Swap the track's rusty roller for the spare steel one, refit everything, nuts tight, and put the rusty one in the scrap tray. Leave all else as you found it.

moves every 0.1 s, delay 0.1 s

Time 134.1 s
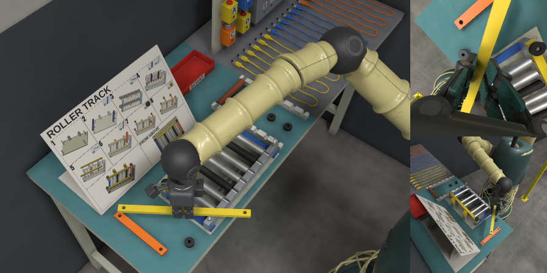C555 R493757379499600500493500600017e587689455

R542500532500474499500e527503547
R542500532501473499500e528505545
R541500532501473499500e529507543
R541500533500473499500e530509542
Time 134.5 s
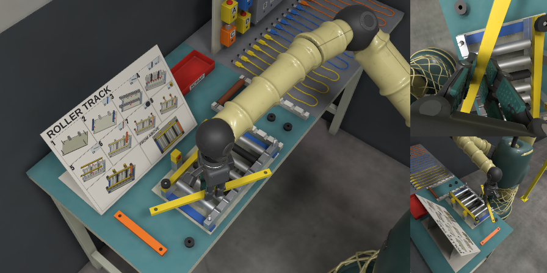C555 R511757393499600500454499589017e600691475

R541500532500473498500e531510541
R539502531500475499500e530512538
R530507524500480499500e523512530
R520511515500487499500e514511520
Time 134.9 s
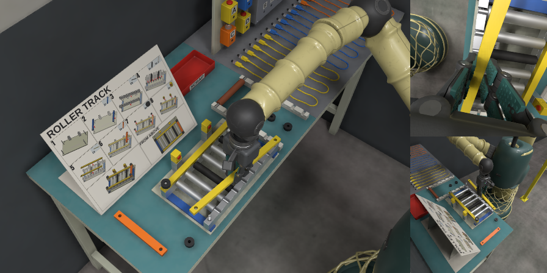C555 R527758406499600499426500567017e612696492

R510509507501494499500
hold
hold
hold
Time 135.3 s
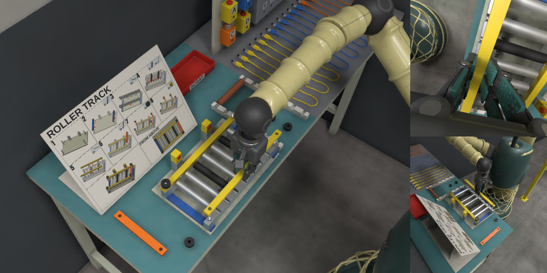C555 R529760408500600500422500563017e614697494

R500504499
R500508499
R499510499
R500509499
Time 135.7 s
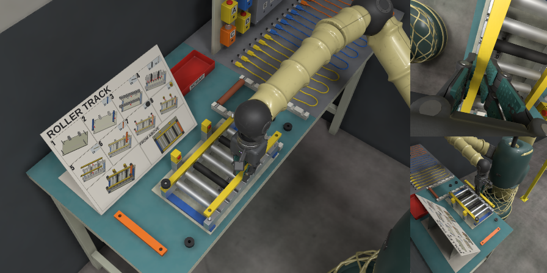C555 R529763408500600501422500563018e613698494

R500510499
R500510499
R500510499498500501500e500510506
Re499510506
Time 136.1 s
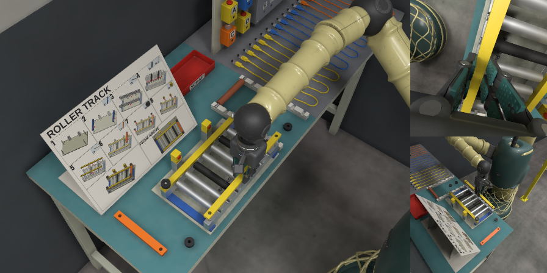C555 R529764408500600502422499563018e613698494

hold
hold
R499504499
R499497499
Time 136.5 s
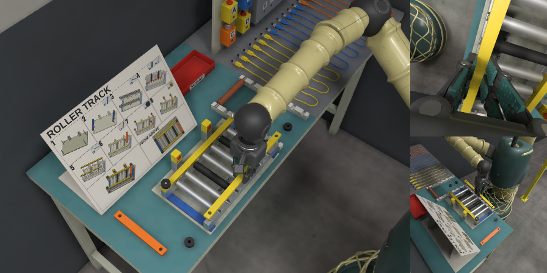C555 R529764408500600501422500562017e612698494

R500491499
R501486500
R501490500
hold
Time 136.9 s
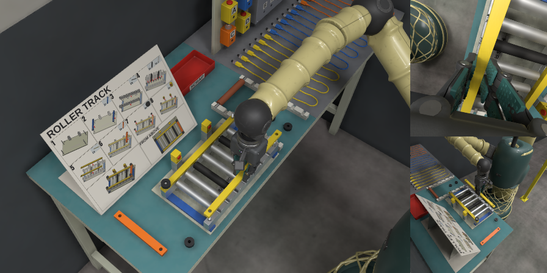C555 R529760408500600500422500562017e614697494

R499499500
hold
hold
hold
R501504499
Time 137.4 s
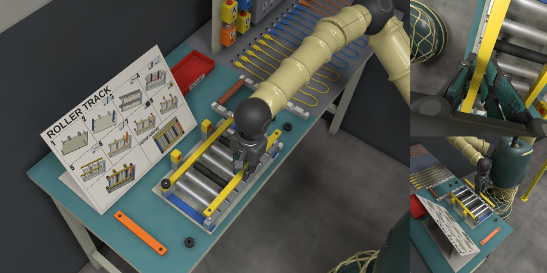C555 R529760408500600500422500563017e614697494

R501508499500499500500
R500510499e497508503
R500509500
R500509500
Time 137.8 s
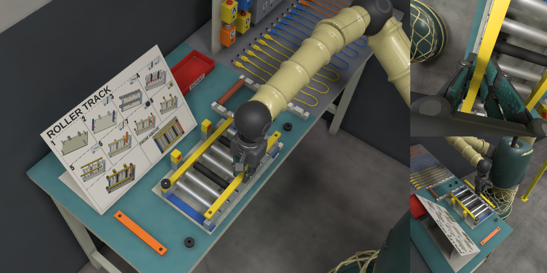C555 R529764407500600500421500562017e613699494

R500508500
R500505500
hold
hold
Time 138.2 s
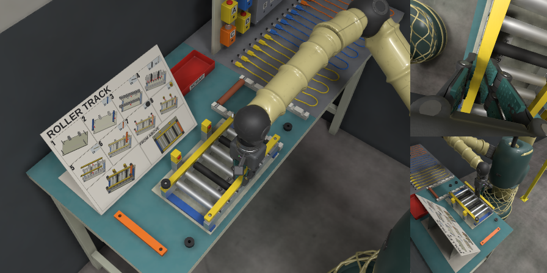C555 R529767408500600500421500562017e612700495

R500506500
R500512500
R500513500
R501511500
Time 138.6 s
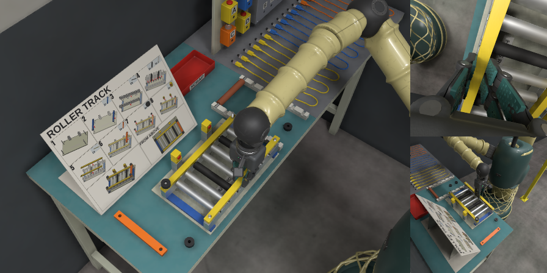C555 R529770407500600500422500562018e612701495

R501505500
hold
hold
R500501500502500499515
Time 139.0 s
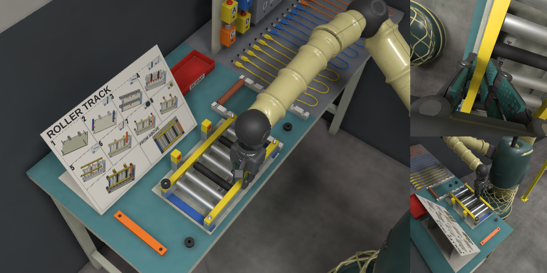C555 R529772408499600499422500562017e612702496

R500501500502500499514
R500501500501500499500
hold
R499492499500499499500e498500499
